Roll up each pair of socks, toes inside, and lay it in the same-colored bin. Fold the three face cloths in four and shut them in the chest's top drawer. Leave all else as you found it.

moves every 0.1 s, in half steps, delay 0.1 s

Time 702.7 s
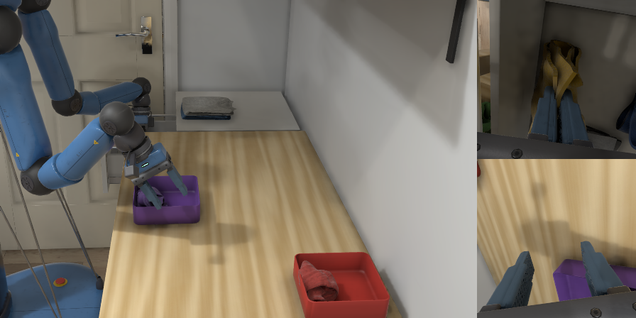C525 R471667557550587505414550490059e387667582 L421732761503596471490529595008e370667718

L498520518492500499500
L498518520494500499500
L498518520494500499500
L498520518494500499500
L498520516494500499500
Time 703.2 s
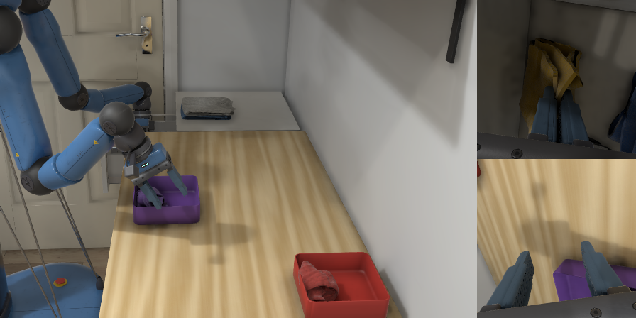C525 R471667557550587505414550490059e387667582 L421737767503593465491536593008e373664725

L498520518494500499500
L498520518494500499500
L498522516494500499500
L498522516
L498520516496500500500
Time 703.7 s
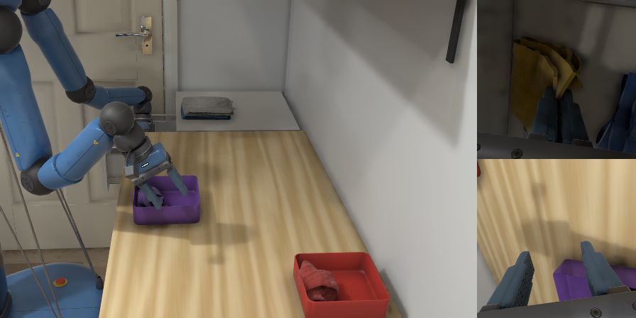C525 R471667557550587505414550490059e387667582 L420743771504592460491540591008e376661732

L499518512
L499512508
L500506502
L500502500
hold
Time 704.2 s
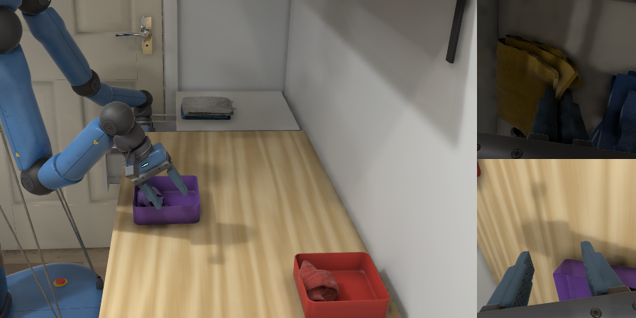C525 R471667557550587505414550490059e387667582 L420747774504591459491542590008e379658738

hold
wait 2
L500502500
hold
hold
L500496504498500500516
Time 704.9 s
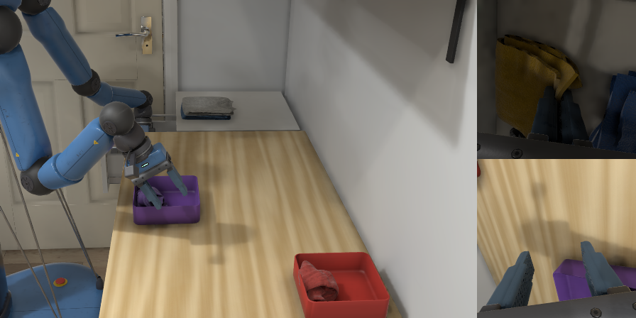C525 R471667557550587505414550490059e387667582 L420747774504591459491542591008e379658738

L499494506498500500534
L499492508
L497490508
hold
hold
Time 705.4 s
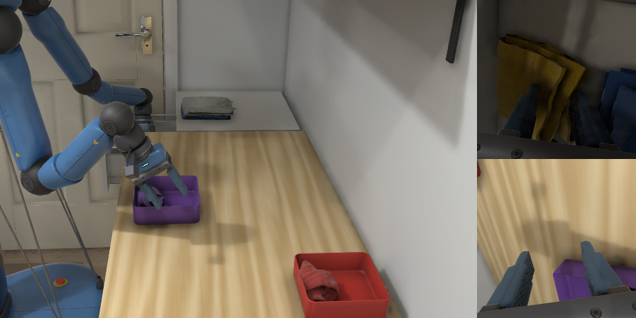C525 R471667557550587505414550490059e387667582 L420745776504591458491542590042e379657739

hold
L500498500
L500494504
L499492510500500500503
L500486514
L498480516
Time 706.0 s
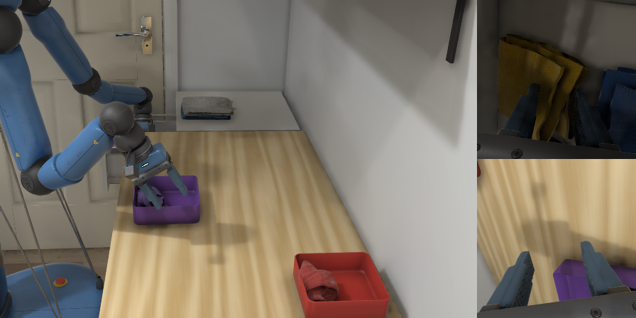C525 R471667557550587505414550490059e387667582 L420744777504591458491542590042e380656740

L498478516504500500500
L499478512506500501500
L499478508506500501500
L499476508506500501500
L499474508506500501500
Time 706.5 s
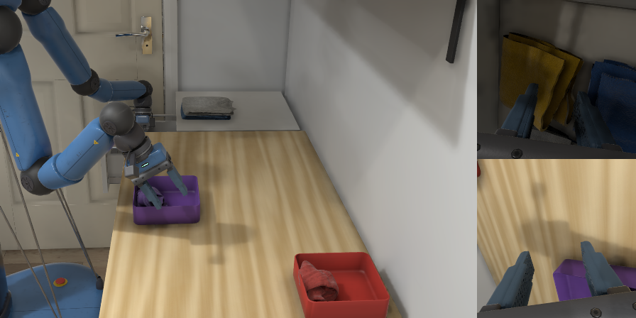C525 R471667557550587505414550490059e387667582 L419738780504592462491538592045e378658738

L499474506506500501500
L500480504506500501500
L500484502
hold
L500498500
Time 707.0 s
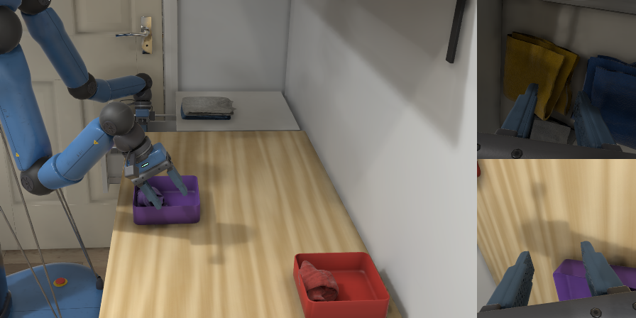C525 R471667557550587505414550490059e387667582 L419732782503594466490534594045e376660735

hold
hold
R500496500 L500496500
R500486500e498488500 L500486500e498488498
R500474500e498472502 L498474500e498474498
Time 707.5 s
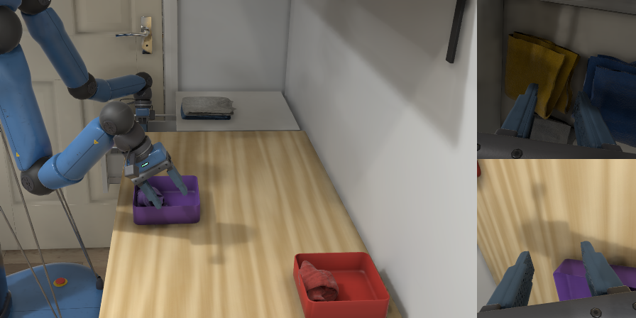C525 R471666557550587505414550490059e387666582 L419731782503594466490534593045e376659735

R500462500e498462500 L498462500e498462498
R498452500e502458498 L500452500e498460498
R498450500e504458497 L500450500e498460498
R500456500e502460498 L500456500e498462498
R500460500e500460500 L500460500e500462498
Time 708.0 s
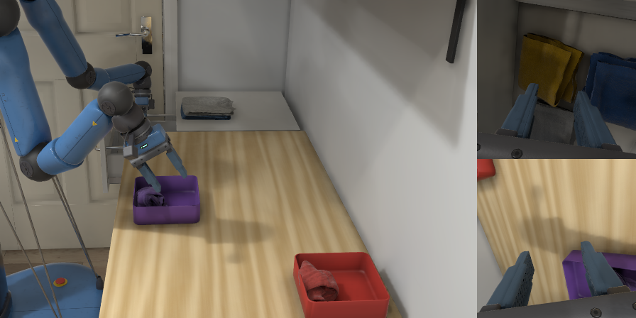C525 R471655557550586505414550490059e388657582 L419720782503594466490534593045e376650735

R500462500e498460500 L500460500e500460500
R500462500e498460500 L500460500e500460500
R500462500e498460500 L500462500e500460500
R500460500e500460500 L500460500e500460500
R500460500e500460500 L500458500e500460498
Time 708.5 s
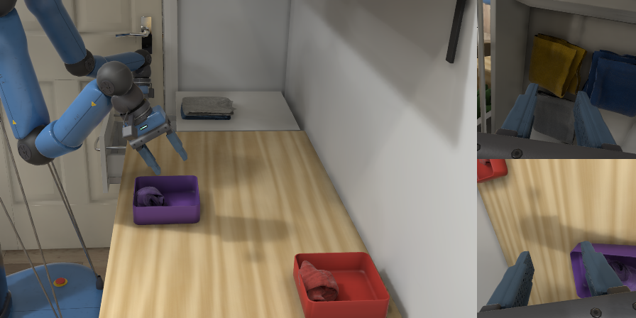C525 R471644557550587505414550490059e388646582 L419709782503594466490534593045e376639735

R500460500e498460500 L500462500e500460498
R498460500e498460500 L500462500e500460498
R498464500e496462501 L500464500e500460500
R500474500e491462505 L500472500e500460502
R500486500e492478503 L500486500e500474500
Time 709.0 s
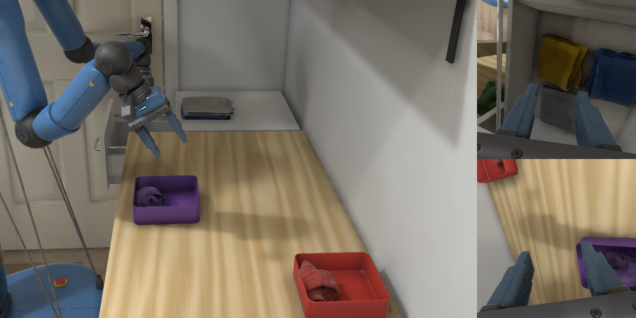C525 R471633557550587505414550490059e387633582 L419698782503594466490534593045e376626735

hold
hold
hold
hold
L486496498504498500500
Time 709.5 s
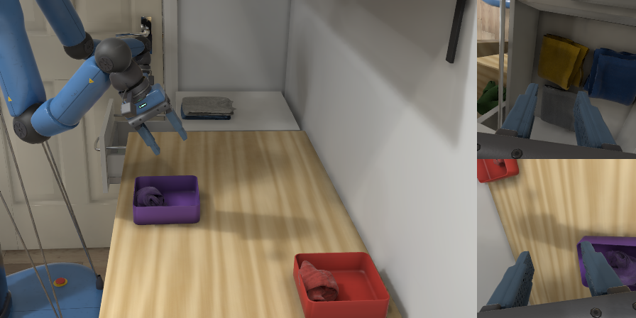C525 R471632558550587505414550490059e387632582 L419697782503594466490534593045e377625735

L470492496506498499500
L456488497510500497500
L444488495512500498500
L440490493514500500500
L440494495514500500500
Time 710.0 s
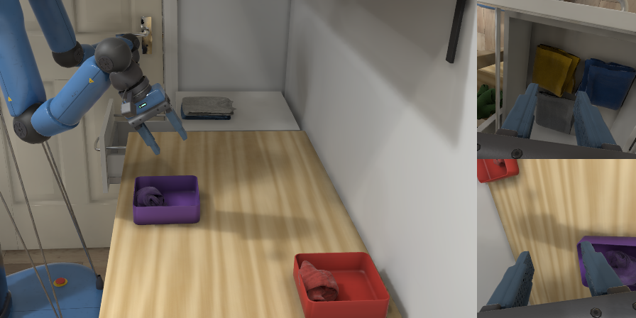C525 R471632557550587505414550490059e387632582 L407695780505597476490524596045e367631724

L438498494512500499500
R500500500 L436500494510498499500
L436502494510498499500
L438502492510500499500
L440504493510500499500
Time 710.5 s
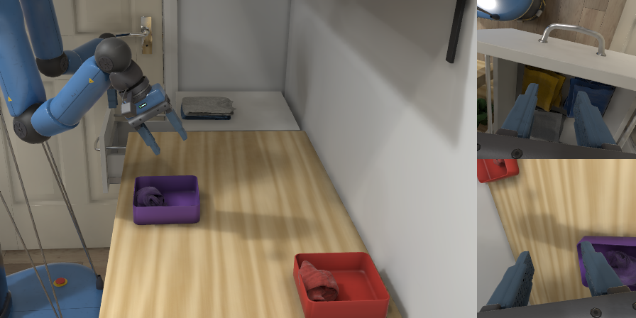C525 R471632557550587505414550490059e387632582 L391695779506599486489515598045e360634714

L444510495510500499500
L450526496510500499500
L456542495510500499500
L474552497510500499500
L492554499510500499500
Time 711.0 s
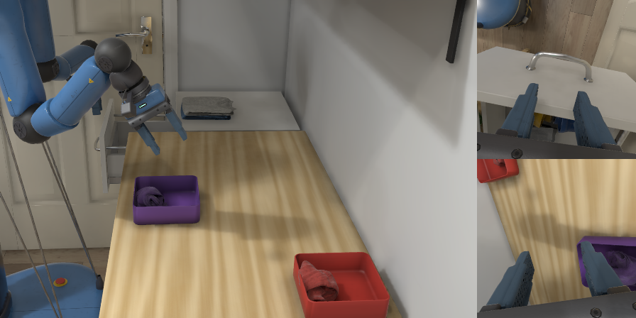C525 R471632557550587505414550490059e387632582 L377704777508600496489505599045e355635702

L500546500508500499500
L502534500506500499500
L502518500
L500506500502500500500
hold
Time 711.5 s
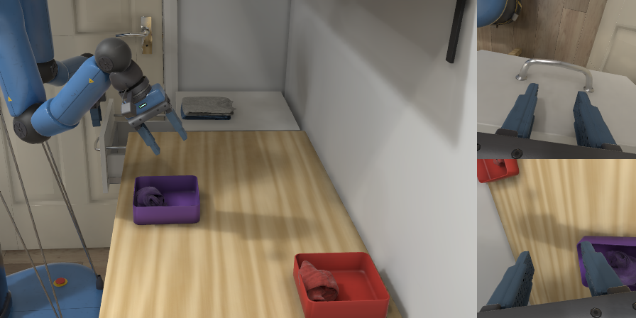C525 R471632557550587505414550490059e387632582 L377712777508600501489500599045e355635701

L500498500
hold
hold
L506500501
L514500502500500498500
L516498502
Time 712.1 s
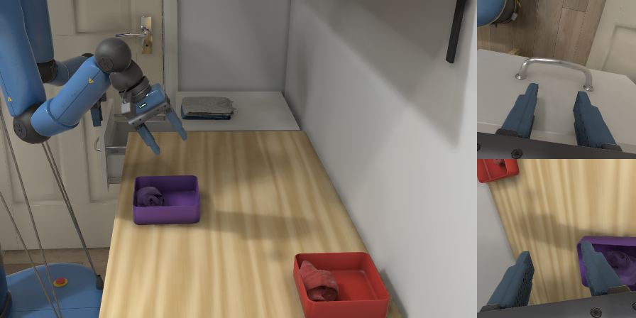C525 R471632557550587505414550490059e387632582 L379712778509600501490500599045e355635701

L516498502500500498500
L516500502
L516500502500500498500
L520500502500500496500
L524500503
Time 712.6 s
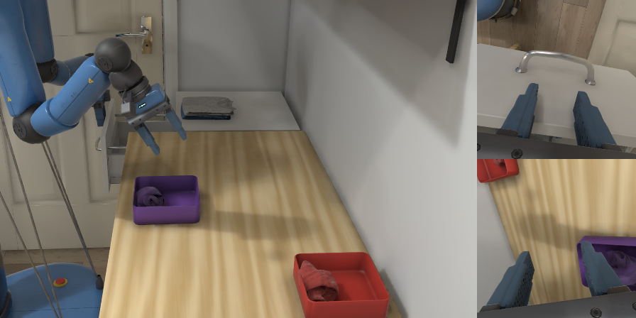C525 R471632557550587505414550490059e387632582 L382711778510599501490500599045e355635702

L528500503500500496500
L530500504
L534500504500500496500
L538500503501500494500
L542500503501500494500
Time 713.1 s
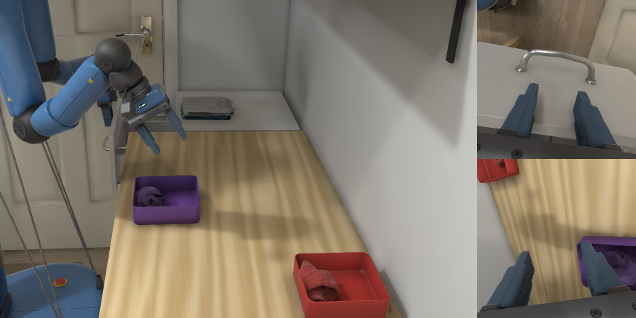C525 R471632557550587505414550490059e387632582 L391712779513599502490500599045e356635705

L544500505501500494500
L546498506501500494500
L548498506501500494500
L548498506501500494500
L546498506501500492500
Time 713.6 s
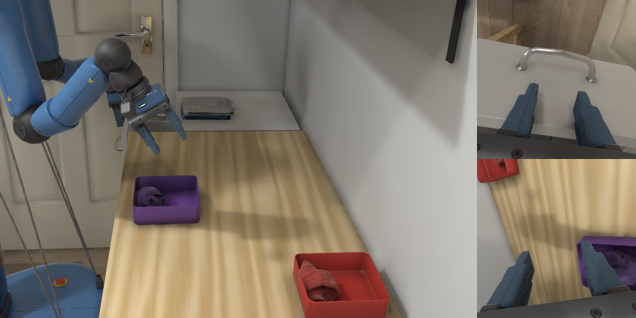C525 R471632557550587505414550490059e387632582 L402712780517599502490500599045e359634709

L546498506501500492500
L548498506501500494500
L548498506501500494500
L548498506501500494500
L548498506501500494500
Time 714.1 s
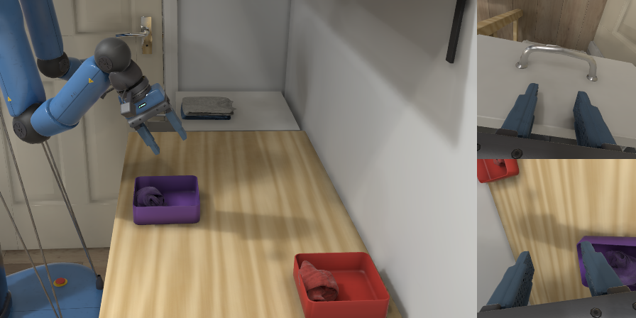C525 R471632557550587505414550490059e387632582 L413712781521598503490500599045e362634712

L546498506501500492500
L546496506501500492500
L546496506501500494500
L548496506501500494500
L548496506501500494500
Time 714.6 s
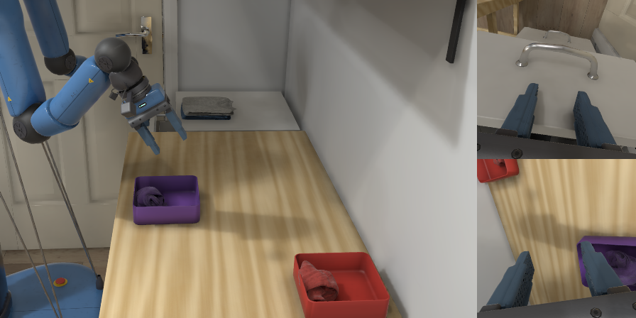C525 R471632558550587505414550490059e387632582 L424712782526597503490500599045e366633717

L548498506501500494500
L546498506501500494500
L542498505501500494500
L540498505501500494500
L540498505501500494500
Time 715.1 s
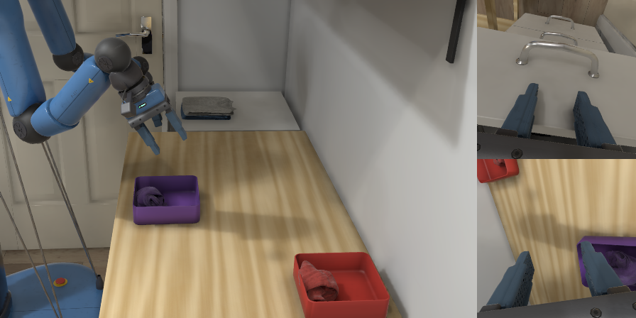C525 R471632557550587505414550490059e387632582 L437712784530595503490500599045e372630722

L536496504501500494500
L532496504
L530496504500500496500
L526496503500500496500
L522498503500500496500
